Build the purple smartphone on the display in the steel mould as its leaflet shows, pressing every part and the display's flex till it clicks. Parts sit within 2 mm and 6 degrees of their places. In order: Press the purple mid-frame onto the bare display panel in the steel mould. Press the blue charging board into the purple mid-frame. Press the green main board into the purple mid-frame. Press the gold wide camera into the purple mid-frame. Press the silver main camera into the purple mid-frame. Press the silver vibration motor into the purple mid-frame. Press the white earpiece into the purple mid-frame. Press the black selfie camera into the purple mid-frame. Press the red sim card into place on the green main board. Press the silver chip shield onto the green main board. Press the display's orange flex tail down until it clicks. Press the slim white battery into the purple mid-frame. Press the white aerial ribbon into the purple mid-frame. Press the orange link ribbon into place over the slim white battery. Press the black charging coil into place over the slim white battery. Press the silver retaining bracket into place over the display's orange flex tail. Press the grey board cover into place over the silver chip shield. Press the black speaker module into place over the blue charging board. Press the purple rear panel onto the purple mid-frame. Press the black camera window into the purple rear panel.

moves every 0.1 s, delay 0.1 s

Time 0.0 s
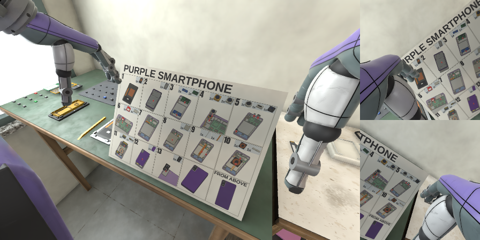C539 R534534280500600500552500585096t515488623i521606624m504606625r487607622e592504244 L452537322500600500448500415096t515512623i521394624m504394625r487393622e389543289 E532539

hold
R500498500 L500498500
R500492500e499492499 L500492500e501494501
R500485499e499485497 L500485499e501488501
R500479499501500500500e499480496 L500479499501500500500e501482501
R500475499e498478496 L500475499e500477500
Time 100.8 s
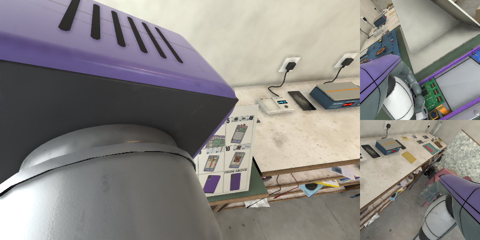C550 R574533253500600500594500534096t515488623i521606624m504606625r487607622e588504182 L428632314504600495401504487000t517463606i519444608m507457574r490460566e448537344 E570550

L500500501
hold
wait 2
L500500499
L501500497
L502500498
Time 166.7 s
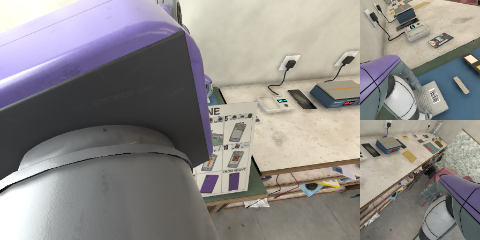C550 R573533254500600500594500534096t515488623i521606624m504606625r487607622e588506185 L529624396503598480401501486022t515479624i516428625m506456573r490460565e489528354 E570550

Li499499501m500500502
Lt500496500i500504500m500500499
Lt501491499i501509499m500500497r500500497
Lt500499500i500501500m500500501r500500501
Lm500500501r500500501
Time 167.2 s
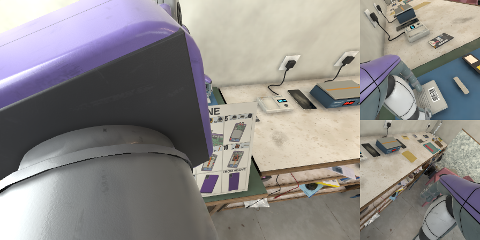C550 R573533254500600500594500534096t515488623i521606624m504606625r487607622e588506185 L529623396503598480401501486019t515477624i516430625m506457573r490460565e489528354 E570550

hold
Li499497500
L501500500t500502500i499496500
L501498500t500505500i499492500
L501497500t500502500i499495500
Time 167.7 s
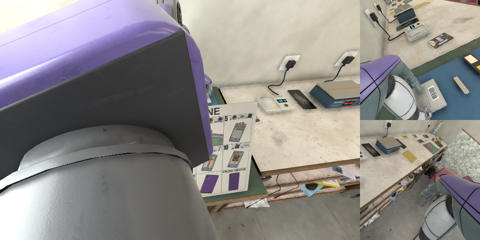C550 R573533254500600500594500534096t515488623i521606624m504606625r487607622e588506185 L529623396503598480401501486022t515479624i515428625m506457574r490460566e489528354 E570550

L504498500t500506500i500494500
L507500501t500506500
L505500501t500505500
L502500500
L500501500
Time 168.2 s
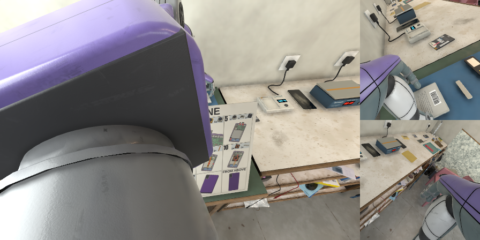C550 R573533254500600500594500534096t515488623i521606624m504606625r487607622e588506185 L531623396503598480401500486033t515486625i515420625m506457574r490460566e490528353 E570550

L500502500
L500502500
L500502500
hold
hold
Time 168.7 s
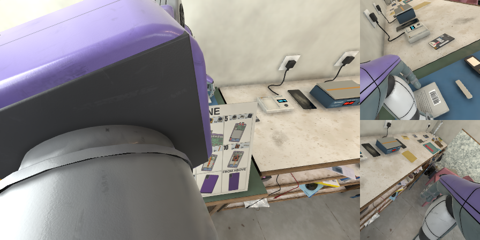C550 R573533254500600500594500534096t515488623i521606624m504606625r487607622e588506185 L532624396503598480401501486034t515487625i515420625m506457574r490460566e490529353 E570550

Lt500498500i500501500
Lt500494500i500505500m500500499r500500499
Lt500497500i500502500m500500501r500501500
Lt500498500i500502500m500500501r500501500
Lt501494499i501506499m500500499r500500499
Lt501491499i501509499m500500497r500500497
Li501508499
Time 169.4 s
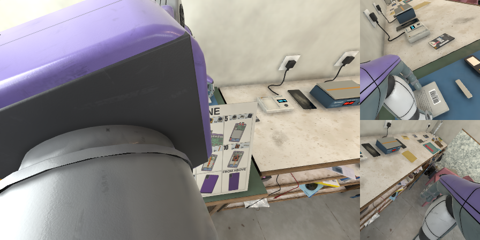C550 R573533254500600500594500534096t515488623i521606624m504606625r487607622e588506185 L531624396503598480401501486027t515482624i515424625m506457574r490460565e490529353 E570550

Lm500500497r500500497
Lm500500497r500500497
Lm500500497
Lm500500497r500500497
hold
Lm500500497r500499497
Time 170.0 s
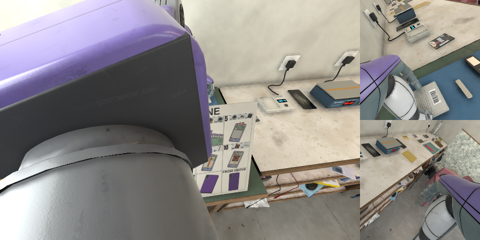C550 R573533254500600500594500534096t515488623i521606624m504606625r487607622e588506185 L531624396503598480401501486027t515482625i515424625m506457568r490460560e490529353 E570550

hold
Lm500500497r500499498
L501499500
hold
L500498500m500499498r500499499
L499495500
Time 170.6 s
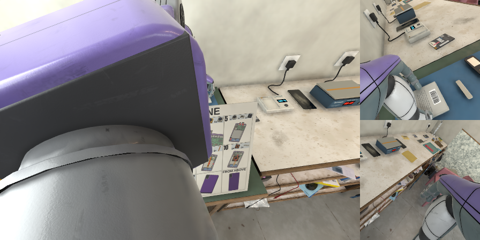C550 R573533254500600500594500534096t515488623i521606624m504606625r487607622e588506185 L532623396503598480401500486027t515482625i515424625m506457564r490459557e490529353 E570550

L500491500
L500489500m500499500r500499499
L500488500
L500492500
hold
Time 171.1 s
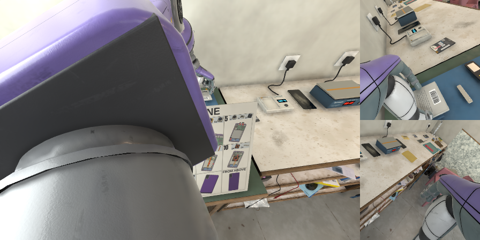C550 R573533254500600500594500534096t515488623i521606624m504606625r487607622e588506185 L532618396504598480401501486028t515482625i515424625m506455563r490457556e489524353 E570550

hold
hold
L493496495
L484492487
L472493478
Re500500500 L463497469e471472495
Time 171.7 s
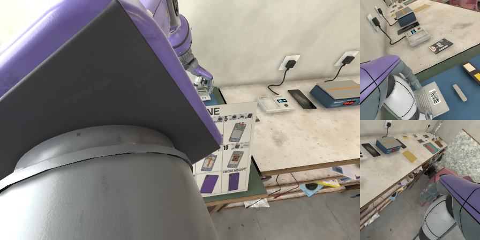C550 R576536253500600500594500535096t515488623i521606624m504606625r487607622e592509183 L531619391504598480401501485028t515482625i515424625m506455563r490457555e488522351 E570550

L460499465
L459499466499500501500
L459500467
L457500466
L458500466
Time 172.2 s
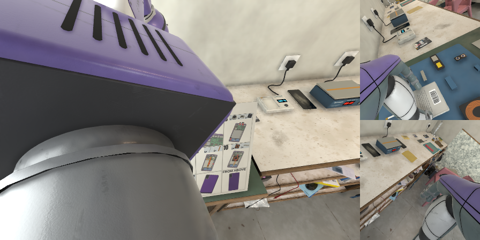C550 R573533254500600500594500534096t515488623i521606624m504606625r487607622e588506185 L507616376503598480401500486028t515482625i515424625m506455563r490457555e471506350 E570550

L459500466
L459500467e492490494
L459500468e494494496
L460500467
L460500467
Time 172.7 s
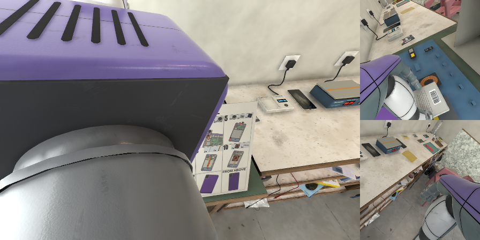C549 R577529255500600500594500534096t515488623i521606624m504606625r487607622e592502185 L488612357503598480401500486028t515482625i515424625m506455563r490457555e468496346 E570550

L459500466
L459500467
L460501466
L460501465
L461500464
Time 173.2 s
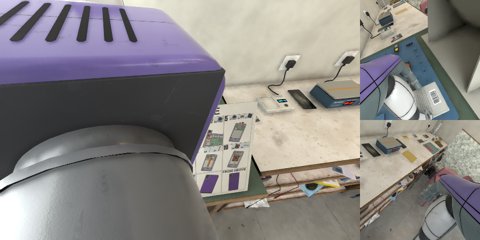C550 R573533254500600500594500534096t515488623i521606624m504606625r487607622e588506185 L461615338503598480401500486028t515482625i515424625m506455563r490457555e459501345 E570550

L464500462
L466500460
L468501459
L469501456
L471501457e493544504
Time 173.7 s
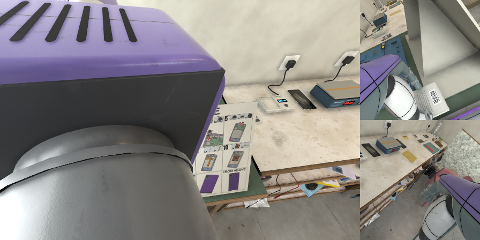C550 R576535253500600500594500535096t515488623i521606624m504606625r487607622e592509183 L444618314504598480401500485028t515482625i515424625m506455563r490457555e457515345 E570550

L472504458e491550501
L474508461e486548495
L483512474e487535494
L493513489e493518496
L498509498e497506499
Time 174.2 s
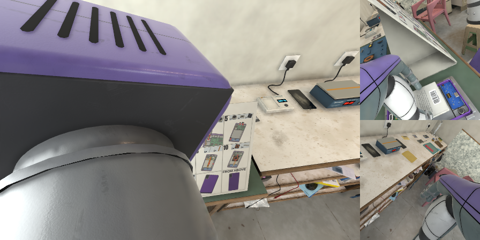C549 R577529255500600500594500534096t515488623i521606624m504606625r487607622e592502185 L432615297504598479401501486028t515482625i515424625m506455563r490457555e452533346 E570550

L500503500
hold
hold
L500502501
L500504501
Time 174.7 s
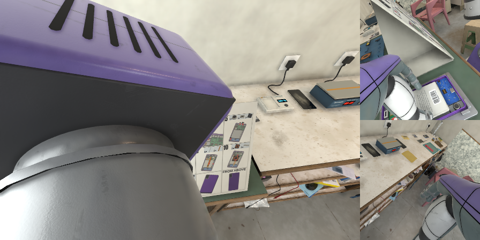C549 R577529255500600500594500534096t515488623i521606624m504606625r487607622e593502185 L431618296503598479401500486028t515482625i515424625m506455563r490457555e451534346 E570550

L500505500
L500505500
L500503500
L500502500
Lt500494499i500505499m500501502r500501502
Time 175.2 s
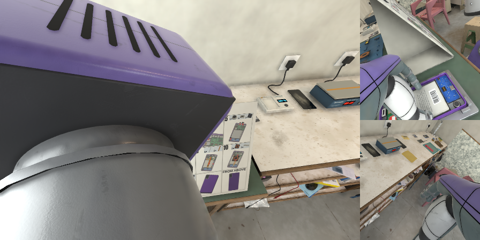C549 R577529255500600500594500534096t515488623i521606624m504606625r487607622e592502185 L431620296503598479401500486028t515482625i515424625m506455563r490457555e451536346 E570550

Lt500500499i500501500m500500506r500502506
Lt500503500i500497500m500501510r500504507
Lt500504500i500496500r500502507
Lr500500506
L500501500t499505500i499497500m500500502
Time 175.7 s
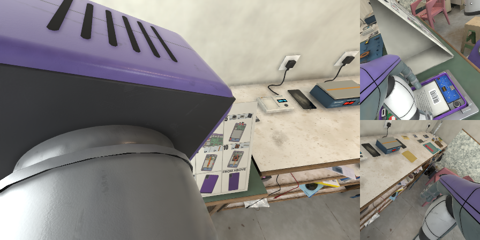C549 R577529255500600500594500534096t515488623i521606624m504606625r487607622e592502185 L431620296503598479401500486030t515484624i515421625m506456573r490461563e451536346 E570550

Li500499500
hold
Lt499505500
L500500500
Lt499505501
Lt499505501
Lt499505501
L499499500
L499498500t499506500i499498501
L499498500
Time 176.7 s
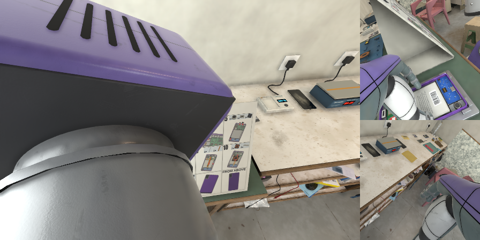C549 R577529255500600500594500534096t515488623i521606624m504606625r487607622e592502185 L431620296503598479401500486032t515485625i515421625m506456574r490460566e451535346 E570550

Li499500500
Li500500499
hold
Li501500500
L500499500500500499500
L505497501501500496500
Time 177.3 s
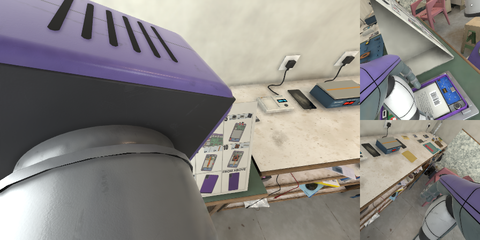C549 R577529255500600500594500534096t515488623i521606624m504606625r487607622e592502185 L431619296503598479401500486034t515487625i515420625m506456574r490460566e451535346 E570550

L511495502502500492500t500500499
L515497503501501491500t501497500
L515500503501501491500t501496500
L510502502501500494500
L504503500
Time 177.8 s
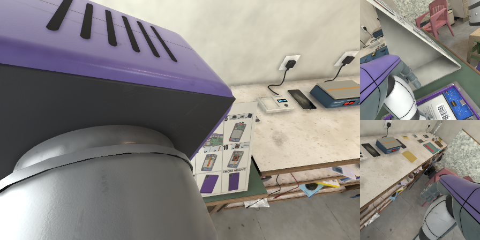C549 R577529255500600500594500534096t515488623i521606624m504606625r487607622e592502185 L438618298516597481402514487034t515487625i515420625m506456574r490460566e451536346 E570550

L501503500
L500502500
hold
L500502500
hold
hold
L500503500
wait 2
L501503500
L501504500
hold
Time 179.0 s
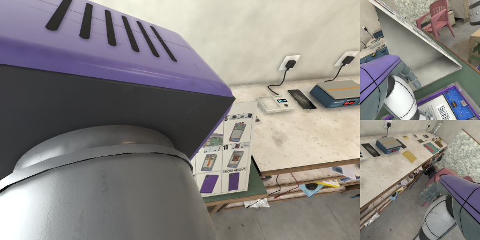C549 R577529255500600500594500534096t515488623i521606624m504606625r487607622e592502185 L438618298516597481402514487032t515485624i515420625m506456574r490460566e451536346 E570550

hold
hold
L501498499t499501500
L501493499
L500494500
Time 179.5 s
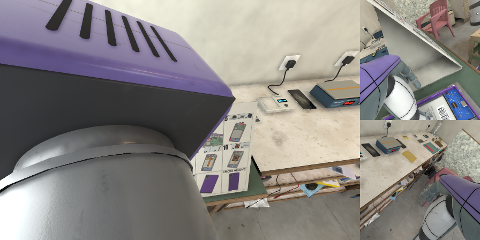C549 R577529255500600500594500534096t515488623i521606624m504606625r487607622e592502185 L438618298517597482402514487033t515486624i515420625m506456574r490460566e451536346 E570550

hold
Lt501500500
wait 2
Lt500502501i500496501
Lt500510501i500488501
Lt500519500i500480499
Lt500522498i500479497
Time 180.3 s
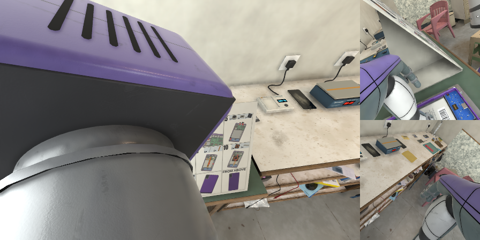C549 R577529255500600500594500534096t515488623i521606624m504606625r487607622e592502185 L438617298517597481402515487039t515489625i515415626m506456574r490460566e451536346 E570550

Lt500517497
Lt500509498
hold
hold
hold
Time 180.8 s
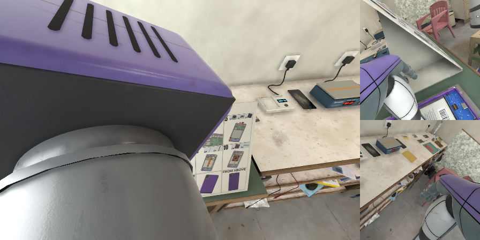C549 R577529255500600500594500534096t515488623i521606624m504606625r487607622e592502185 L438617298517597481402515487072t515512623i515395623m506456574r490460566e451536346 E570550

L504500507t500499500i500504501
L508500516t500494502i500513502
L512499526t500488501i500518497
L515499532501499501500t500485500i500515494
L516500534502499502500t500488498i500512486
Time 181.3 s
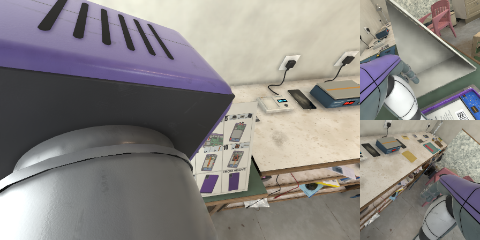C550 R576538255500600500594500534096t515488623i521606624m504606625r487607622e591511186 L441625306517597482402515486056t515504625i515411624m506456574r490460566e452539348 E570550

L517500536502499502500t500491494i501511486
L517500535502498501500t500490487i501511489
L518500533502498501500t500490485i501510496
L520499533502499502500t500490488i501509499
L522499532502499502500t501489493i501512500
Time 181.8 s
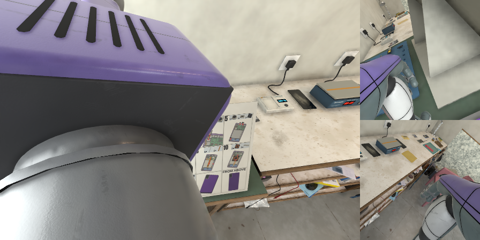C549 R577529255500600500594500534096t515488623i521606624m504606625r487607622e592502185 L452617325514598485402512484029t516486610i517428608m506456574r490460566e459517349 E570550

L524500531502498502500t501490498i501512500
L525500530502498502500t501489499i501510500
L526499528502499501500t501492500i501505500
L526500527502499501500t501494500i500503500
L527500527502498502500t501493500
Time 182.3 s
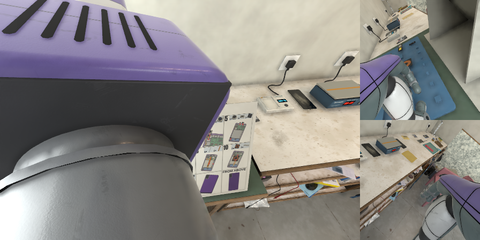C549 R577529255500600500594500534096t515488623i521606624m504606625r487607622e592502185 L466617342511599489402509482007t517471607i518442608m506456574r490460566e463506348 E570550

L528499527502498502500t500496500
L528499527502499501500t500502499i500502499m500500499r500500498
L527500528503499501500t500501500i500500499m500500501r500500499
L527500528502499502500t500499500i500501500m500500501
L527500527502498502500t500498500i500501500m500500499
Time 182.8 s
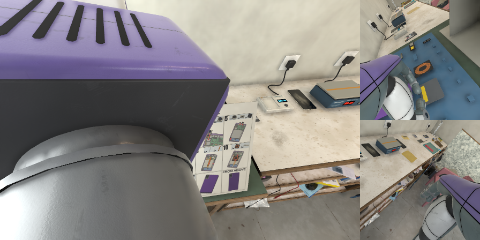C549 R577529255500600500594500534096t515488623i521606624m504606625r487607622e592502185 L481617357508599492402506480004t517468606i518443607m507456574r490460565e466501348 E570550

L527500526502498502500r500500499
L528499527502499502500t500497500i500499500m499500500r500500501
L527499527502499502500t500499499i500500499m500500501r499500500
L527500527502499501500t500498500i500499500r500500501
L528500527502498501500t500500499i500501499
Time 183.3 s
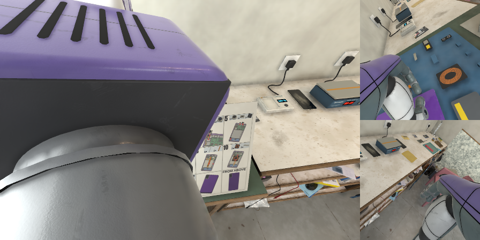C549 R577529255500600500594500534096t515488623i521606624m504606625r487607622e592502185 L496617372504600495403503478000t517465606i519443607m506456574r490460565e468501348 E570550

L527500527502498502500i500501500m500500499r500500499
L528500527502499502500m500500498r500500498
L528502527502499502500
L525506526502499501500t500498501i500499501m500500502r500500501
L523509523502499501500m500500502r500500502
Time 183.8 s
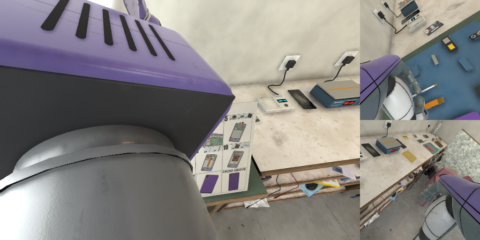C549 R577529255500600500594500534096t515488623i521606624m504606625r487607622e592502185 L511618387501600498403500476000t517465605i519444607m507456572r490460564e473505350 E570550

L514511514
L505511506
L501506501
L500502499
hold
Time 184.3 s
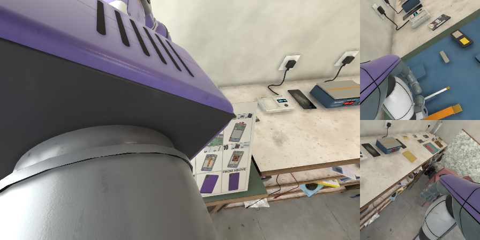C549 R577529255500600500594500534096t515488623i521606624m504606625r487607622e592502185 L516622392500600500403500475000t517463606i519443608m507456574r490460566e475513352 E570550

hold
L500503500
L500505500
L500506500
L500506500
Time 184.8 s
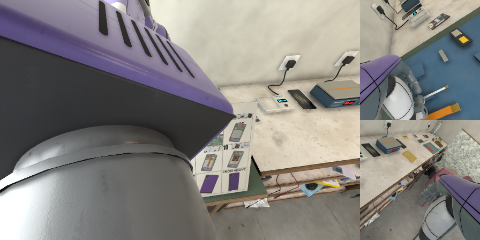C549 R577529255500600500594500534096t515488623i521606624m504606625r487607622e592502185 L516624392500600500403500475000t517463606i519443608m507456574r490460566e474514353 E570550

L500504500
L500502500
hold
L500501499
Lt500498500i500503500
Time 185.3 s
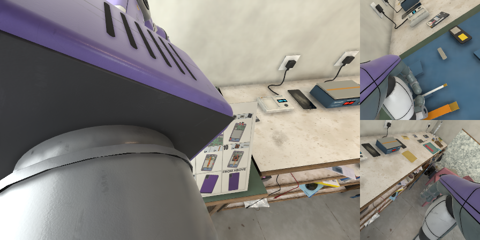C549 R577529255500600500594500534096t515488623i521606624m504606625r487607622e592502185 L516625392500600500403500475000t517463606i519443608m507456574r490460566e474516353 E570550

L500500500t500496500i500505500
Lt500496500i501505500
Lt500496500i501504499
Lt500500499
Lt500499499m500500498r500500498
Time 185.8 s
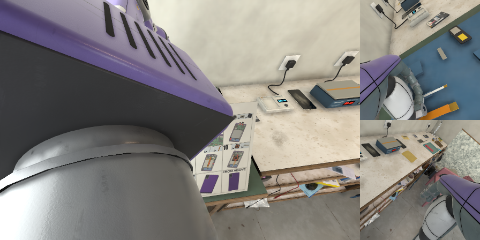C549 R577529255500600500594500534096t515488623i521606624m504606625r487607622e592502185 L516625392500600500403500475000t517460607i519447608m507456574r490460566e473516353 E570550

Lm500500497r500500497
Li500502499
Lm500500498r500500498
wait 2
L500500500500501500500t500500499i500499499m500500501r500500501
Lt500502500i499496500m499500502r500500503
L499500500500501500500t500503500i499495500m499501503
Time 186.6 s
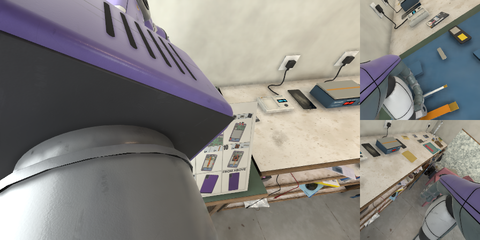C549 R577529255500600500594500534096t515488623i521606624m504606625r487607622e592502185 L516625392500600500403500476000t517460606i519448608m507456571r490460563e474516353 E570550

L499501500t500499500i500502500m500500503r500500503
Lt500499500i500502500r500500501
Lt500498499i500503499m500500499r500500499
Lt500498499m500500497r500500497
hold
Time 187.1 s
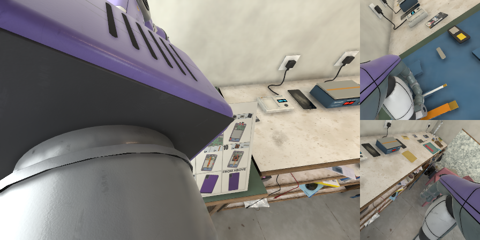C549 R577529255500600500594500534096t515488623i521606624m504606625r487607622e592502185 L516626392500600500403500477000t517461606i519446608m507457574r490460566e474517353 E570550

Lm500500498r500500498
Li500501500
Lm500500499
hold
Lm500500499r500499499
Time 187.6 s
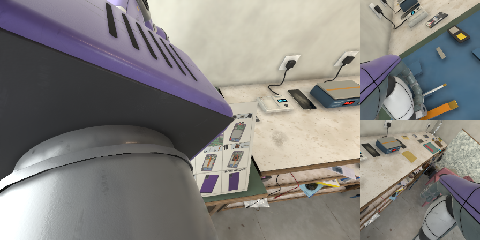C549 R577529255500600500594500534096t515488623i521606624m504606625r487607622e592502185 L516626392500600500403500476000t517460606i519447608m507457571r490460563e473517353 E570550

L500500500
hold
hold
L500499500
L500498500
L501495500
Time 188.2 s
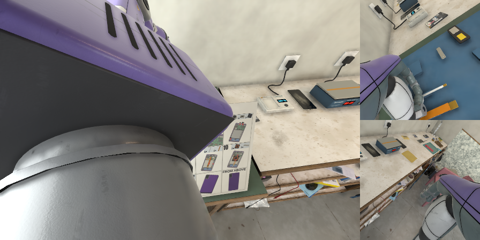C549 R577529255500600500594500534096t515488623i521606624m504606625r487607622e592502185 L516625392500600500403500476000t517460606i519447608m507456570r490459562e474516353 E570550

L501491500
L500489500
L500488500
L500492500
hold
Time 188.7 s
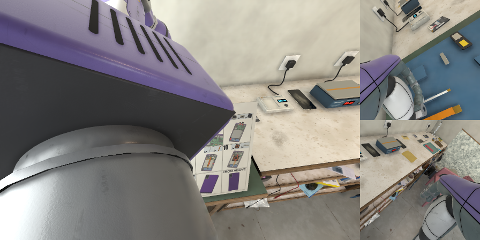C549 R577529255500600500594500534096t515488623i521606624m504606625r487607622e592502185 L516620392500600500403500476000t517460606i519447608m507456570r490459562e475512352 E570550

hold
L500508501498500498500
L500514501496500497500t501500500i500499500m500500501r500501501
L499513500496500498500t501502500i500497500m500500502r500501503
L499508500t500503501i499496500m500501503r500501504
